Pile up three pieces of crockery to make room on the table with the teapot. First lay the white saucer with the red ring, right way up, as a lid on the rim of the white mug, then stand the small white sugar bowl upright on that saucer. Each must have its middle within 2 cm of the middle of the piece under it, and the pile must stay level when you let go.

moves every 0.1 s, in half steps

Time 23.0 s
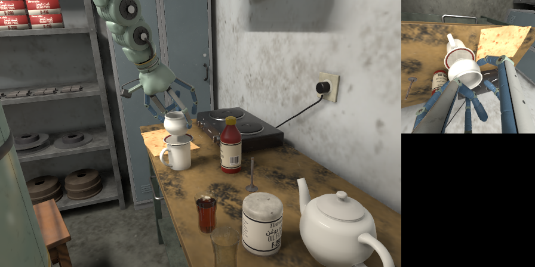C521 R481563449528587541549450571081t500544618i543486693m529539692r471539692l456486692e448447399

hold
R500508500
R498518499
R498524499
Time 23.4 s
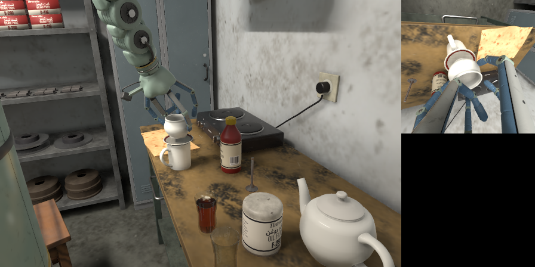C521 R481566450528587541549450572081t500544618i543486693m529539692r471539692l456486692e449449399

R500524500
R500520500
R498514499
Re506506500
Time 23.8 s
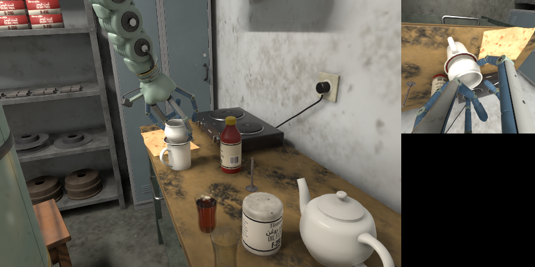C521 R481570450528587541549450572081t500544618i543486693m529539692r471539692l456486692e450452400

hold
hold
hold
Rt500499500i510497501l490497501
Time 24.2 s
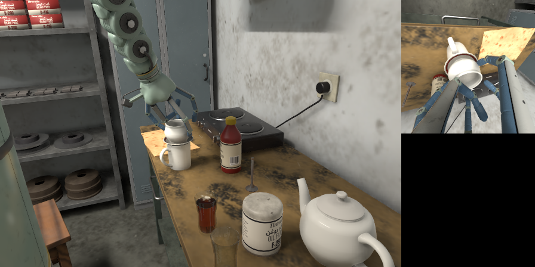C521 R481570450528587541549450571081t500544618i543486693m529539692r471539692l455486692e450453400

hold
Ri510497501l490497501
R500502500t500499499i508498500l493498500
Rt500500499i505498499l495498499
